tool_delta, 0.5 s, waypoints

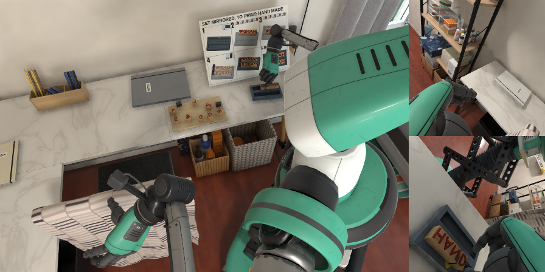R 225 922 952, -40 91 -4, 10 0 -100, 15, tips 15 26 124, 15 67 125, 7 45 63, -10 42 56, -22 41 51. L -259 603 189, -72 60 36, 28 -22 93, 96, tips 15 12 123, 21 -106 124, 4 -106 125, -13 -107 122, -28 -104 102. Base. Camera 981, -4 81 58, 100 5 0

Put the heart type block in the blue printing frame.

R369553535531492561501t500499500i500502500m500498509r500499507l500498506 L500499500 B500500500
